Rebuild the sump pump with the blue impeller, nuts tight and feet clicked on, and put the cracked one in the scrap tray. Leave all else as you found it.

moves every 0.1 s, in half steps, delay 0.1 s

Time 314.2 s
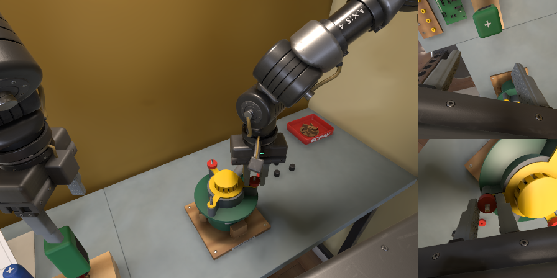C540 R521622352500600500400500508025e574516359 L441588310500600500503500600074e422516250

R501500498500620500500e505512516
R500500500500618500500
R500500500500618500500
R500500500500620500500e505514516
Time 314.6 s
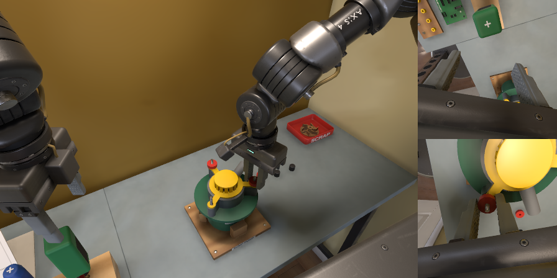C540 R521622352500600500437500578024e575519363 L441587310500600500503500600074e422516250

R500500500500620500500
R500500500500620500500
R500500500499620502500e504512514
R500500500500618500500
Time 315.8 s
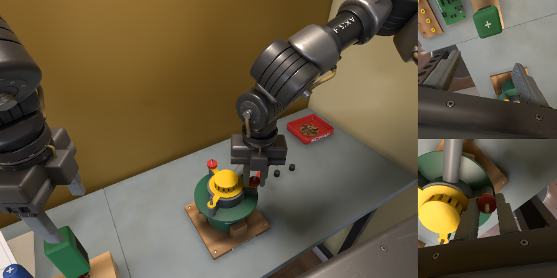C540 R521622352500600500599500483024e576529371 L441588310500600500503500600074e422516250

R502500501500620500500
R502498501500620500500e501512510
R502498501500614500500
R500500500500490500500
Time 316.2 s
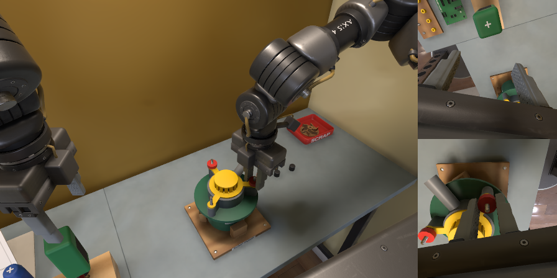C540 R521622352500600500557500418024e576531373 L441588310500600500503500600074e422516250

R500500500500448500500
hold
hold
hold
R500500500500498500515
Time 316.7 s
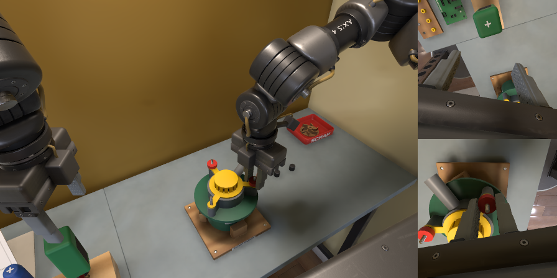C540 R521622352500600500567500426023e576532373 L441588310500600500503500600074e422516250

hold
hold
hold
R501498498
R501470498
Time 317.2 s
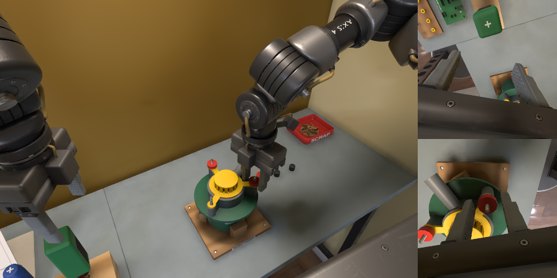C540 R521622352500600500567500426038e576532373 L441588310500600500503500600074e422516250

R502436501500498500500
R504418521502478501500
R511426545500450500500
R518454574500418500500e544466491
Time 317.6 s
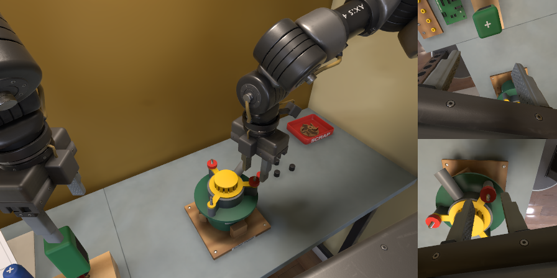C540 R521612353500600500571500430038e579526370 L441588310500600500503500600074e422516250

R522480600500396500500e540478498
R522504607500382500500e530492503
R523518602500378500500e518500508
R521538590502376501500e509510512
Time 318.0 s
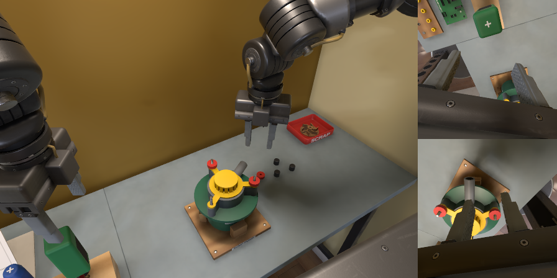C540 R525606370500600500599500486038e587521369 L441588310500600500503500600074e422516250

R516558578502378501500e502518517
R513584558502384501500e490534522
R509602542502392501500
R504614521502404501500
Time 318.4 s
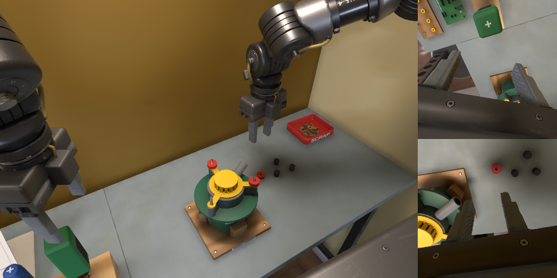C540 R529617386500600499578500562038e587524373 L441587310500600500503500600074e422516250

R501614507502416501500e480572539
R500602500502430501500e486578541
R500582500502446501500e492570535
R502550501500468500500
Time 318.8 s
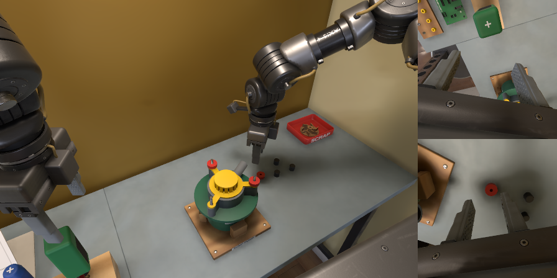C540 R529639388500600500530500595038e583538380 L441587310500600500503500600074e422516250

R500520500500486500500
hold
R499498497
hold
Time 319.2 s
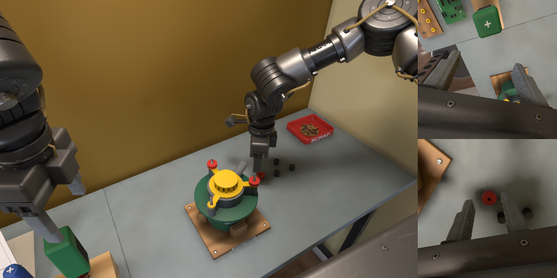C540 R529645389500600500515500599038e583543382 L441588310500600500503500600074e422516250

R505510498
R517534498
R524556498e516550525
R520560497e515558527
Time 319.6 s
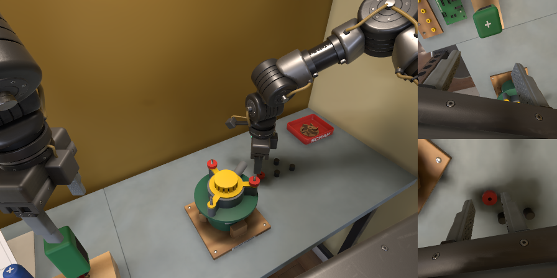C540 R530648388500600500516500599038e583544383 L441588310500600500503500600074e422516250

R510548499
R504524500
R501508498
hold
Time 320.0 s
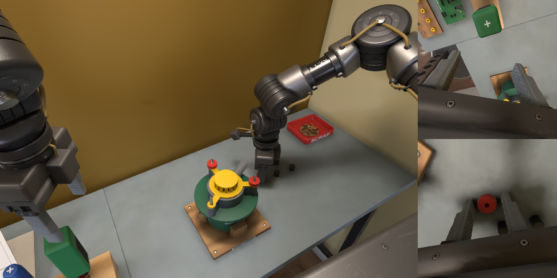C540 R533657388500600500516500599038e585553387 L441588310500600500503500600074e422516250

hold
R500500500500500500462
hold
hold
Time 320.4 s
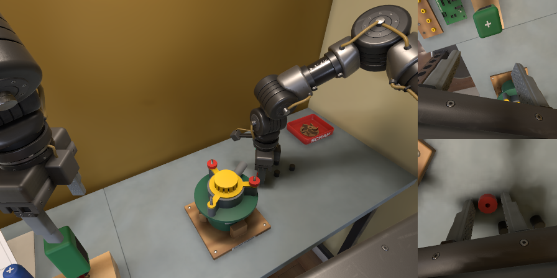C540 R533657388500600500516500599038e585553387 L441588310500600500503500600074e422516250

hold
hold
hold
R500498500
R500470500500496500500
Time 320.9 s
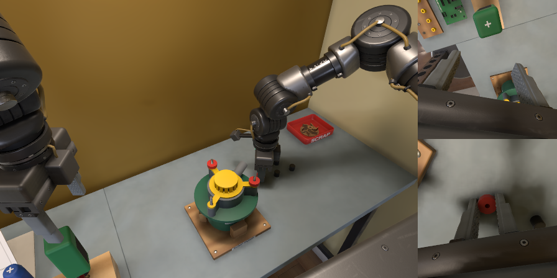C540 R533657388500600500516500599023e585553387 L441588310500600500503500600074e422516250

R500432500500488500500
R500400500500474500500
R501384498500460500500
R501378498500450500500
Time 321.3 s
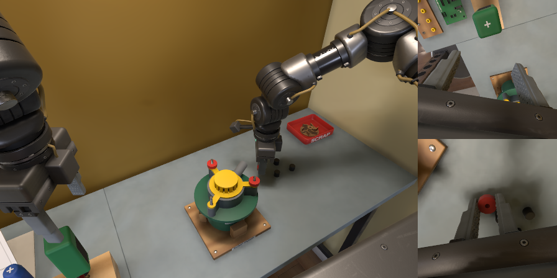C540 R533646388500600500508500600023e587545384 L441588310500600500503500600074e422516250

R500380500500448500500
R497382494500442500500e510416450
R488384484500434500500e501416441
R471402458501422498500
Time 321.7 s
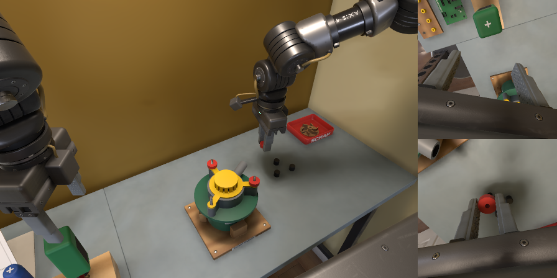C540 R533623388499600500472499596023e591529377 L441588310500600500503500600074e422516250

R454424435501412498500
R439454417500406500500
R432478409498408499500
R428494404498410499500
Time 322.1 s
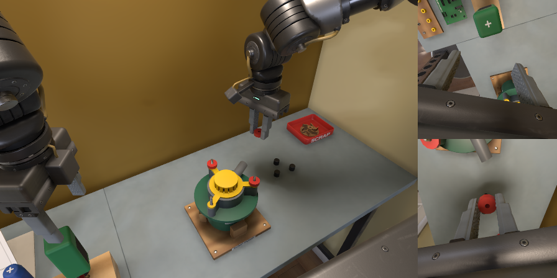C540 R525607377500600501424499565023e586516365 L441587310500600500503500600074e422516250

R427500401500412500500
R427500401499412502500
R429500402500412500500
R430504403500414500500
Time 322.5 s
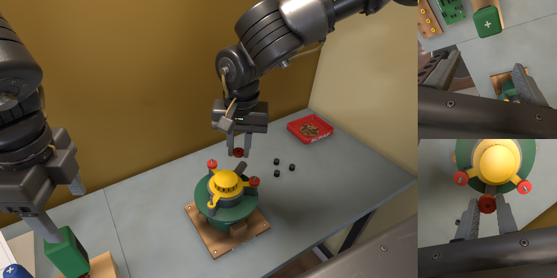C540 R510606357500600500400500510023e572513354 L441588310500600500503500600074e422516250

R431510406500416500500
R448528429499438502500
R471546461499464502500
R491542488499486502500
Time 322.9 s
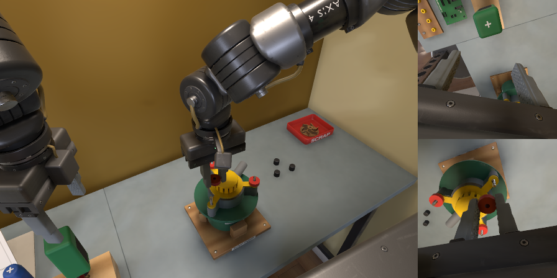C540 R497608340500600501410501456023e559514343 L441588310500600500503500600074e422516250

hold
hold
hold
hold
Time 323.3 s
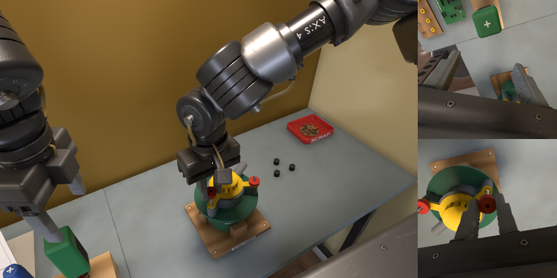C540 R496614338499600500413500451023e556516343 L441588310500600500503500600074e422516250

hold
hold
R502504501
R500508500
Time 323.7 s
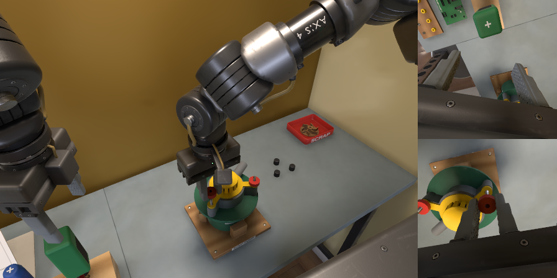C540 R496614338500600500413500451023e557516343 L441588310500600500503500600074e422516250

R500510500
R500512500
R502512501
R503512499
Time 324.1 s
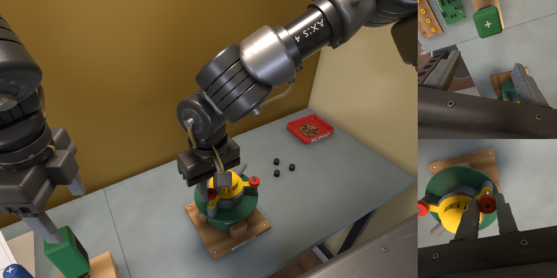C540 R496615338499600500413500451023e556517344 L441588310500600500503500600074e422516250

R500510500
R500510500
R500510500
R500510500
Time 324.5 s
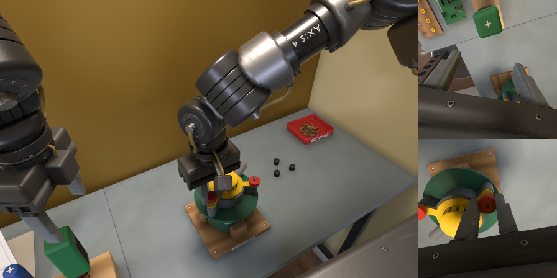C540 R496618338500600500413500451023e555518345 L441588310500600500503500600074e422516250

R500510500
R500510500
R501510498
R500510500
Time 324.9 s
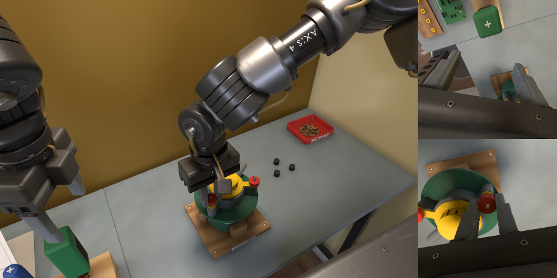C540 R496620338500600500413500451023e554520345 L441588310500600500503500600074e422516250

R500506500
hold
hold
R500502500500548500500
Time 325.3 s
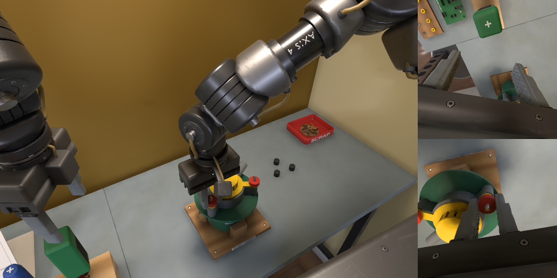C540 R496621338499600500413500451023e554520345 L441587310500600500503500600074e422516250

R500502500498598499500
R500502500498626499500
R500502500500628500500
R500502500500630500500
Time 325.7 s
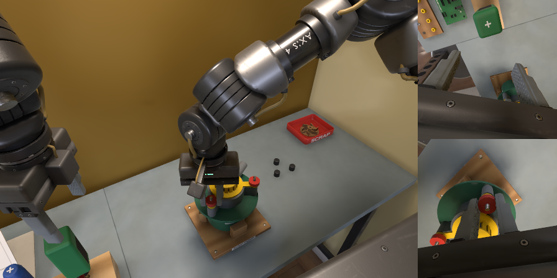C540 R496621338500600500401500511023e554523349 L441588310500600500503500600074e422516250

R500502500500630500500
R500502500500630500500
R500502500500630500500
R500502500500628500500
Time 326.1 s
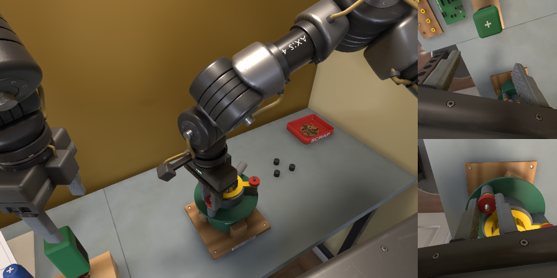C540 R496621338500600501444500583023e553528354 L441588310500600500503500600074e422516250

R500502500499630502500
R500502500499628502500
R500502500497630501500e498516512
R500502500498630499500e500506504
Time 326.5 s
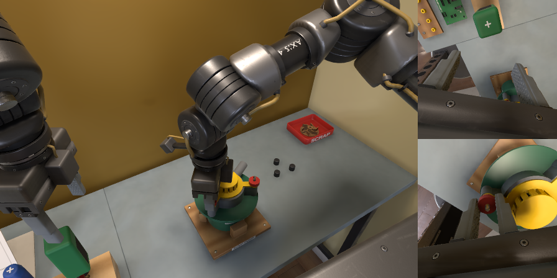C540 R496621338500600501527500596023e553534358 L441588310500600500503500600074e422516250

R500502500500628500500e502500501
R500502500500628500500e501504503
R500502500499630502500e502498501
R500502500500628500500e501502503
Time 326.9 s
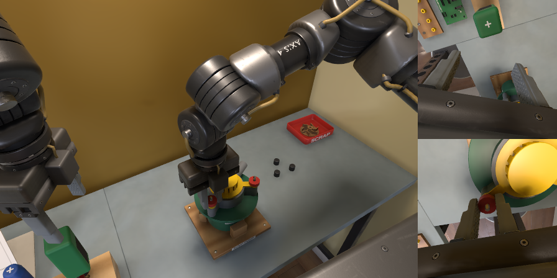C540 R496621338500600500591500541023e552535358 L441588310500600500503500600074e422516250

R500504500500630500500e500500500
R500504500500628500500e501504503
R500504500500626500500e502500501
R500504500500626500500e501504503
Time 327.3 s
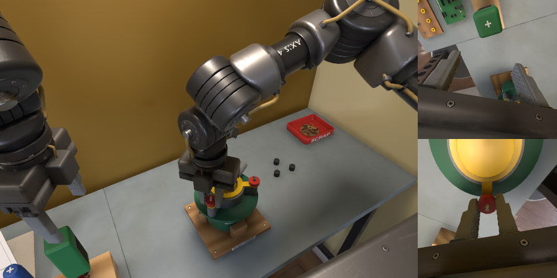C540 R496621338500600500590500456023e552534358 L441588310500600500503500600074e422516250

R500504500499628502500e501500503
R500504500499630502500e500504504
R500504500500628500500e500506504
R500504500500628500500e501506503
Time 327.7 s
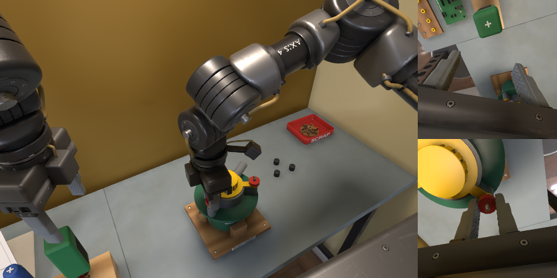C540 R496621338500600500524500403023e552534358 L441587310500600500503500600074e422516250

R500504500500620500500
R500504500499580502500
R500504500499534502500
hold
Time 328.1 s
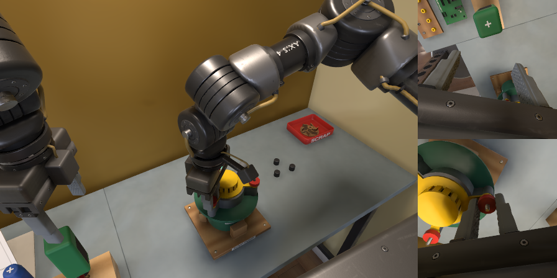C540 R496621338500600500459500409023e552536359 L441587310500600500503500600074e422516250

R500504500500500500500
hold
R500500500500500500500
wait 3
R500502500500450500510
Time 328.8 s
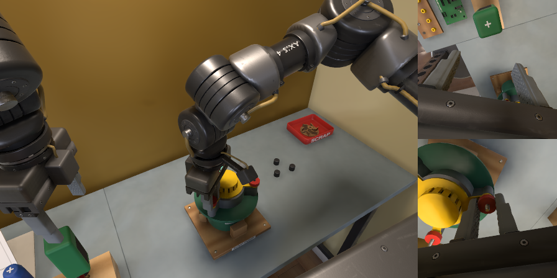C540 R496621338500600500458500409023e552537360 L441588310500600500503500600074e422516250

R500502500500402500508
R500502500500374500500e504474484
R500500500500374500500
R500500500500372500500
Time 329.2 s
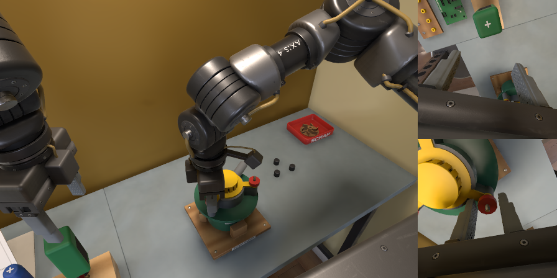C540 R496621338500600500519500402031e553534358 L441588310500600500503500600074e422516250

R500500500500372500500e505472480
R502498501500372500500
R502498501502374501500
R501500498500374500500
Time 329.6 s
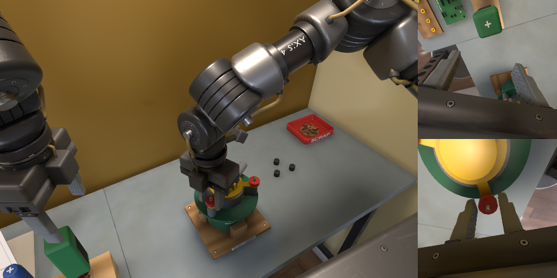C540 R496621338500600500588500452031e553528354 L441588310500600500503500600074e422516250

R500500500500372500500e501472473
R500500500500372500500
R500498500500372500500
R501500498500372500500
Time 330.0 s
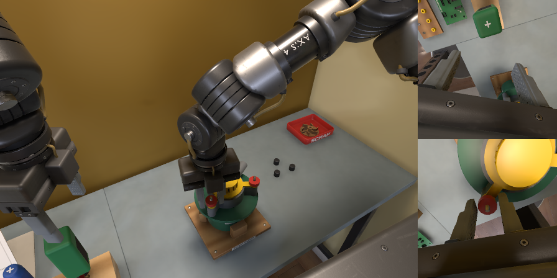C540 R496621338500600500594500535031e553523349 L441588310500600500503500600074e422516250

R502500501500372500500e502490488
R502500501499374502500e503500502
R500498500499374502500e503500504
R500498500500372500500e500498500
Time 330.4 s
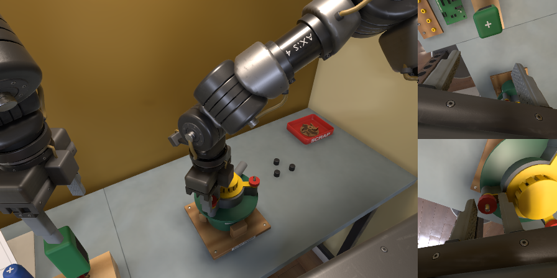C540 R496621338500600500534500594031e554521346 L441588310500600500503500600074e422517250

R500500500500370500500e498500499
R500500500500372500500e500502500
R500500500500372500500e501502503
R500498500500372500500e501500503
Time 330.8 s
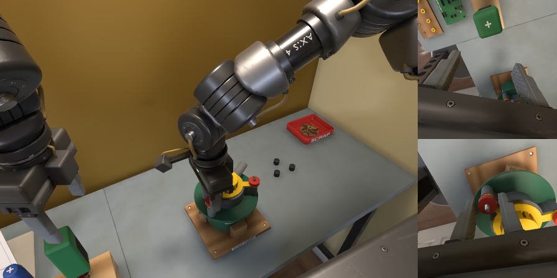C540 R496621338500600500449500586031e554521346 L441588310500600500503500600074e422516250

R500498500500374500500e500500500
R502500501500372500500e501502503
R502500501500372500500e500500500
R500500500500370500500e500500500
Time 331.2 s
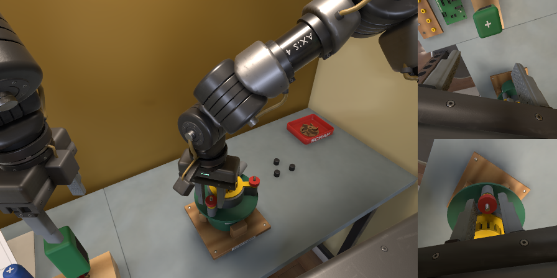C540 R496621338500600500401500517031e554521346 L441588310500600500503500600074e422517250

R500500500500380500500e499498497
R500500500500420500500
R500498500500466500500
hold
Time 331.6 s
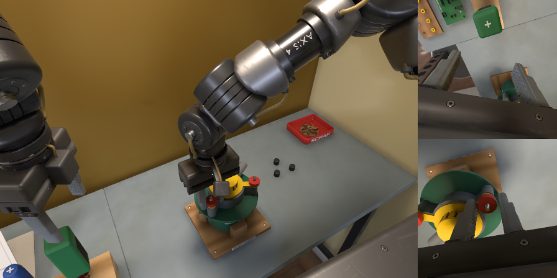C540 R496621338500600500412500452031e554521346 L441587310500600500503500600074e422516250

hold
R500500500
R500500500500526500469
R500500500500572500500
R502500501500610500500
